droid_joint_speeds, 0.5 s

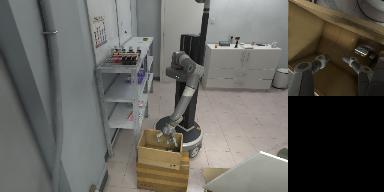R joints -65 85 -26 86 13 19 -110, 512 282 526, 26 -27 -93, -80 47 -36, 40, tips 0 -32 176, 30 125 157, 0 31 178, -30 124 157. Torso joints 743. Base. Camera 1325 1140 1577, -53 -72 -46, -80 60 -3

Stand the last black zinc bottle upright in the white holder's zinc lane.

[-0.27, 0.33, -0.36, -0.31, 0.03, 0.73, 0.39, 0.74, 0.000, 0.000, 0.000, 0.000, 0.000, 0.000, 0.000, 0.000, 0.000, 0.000, 0.000, 0.000, 0.002, 0.000, 0.000, 0.000]
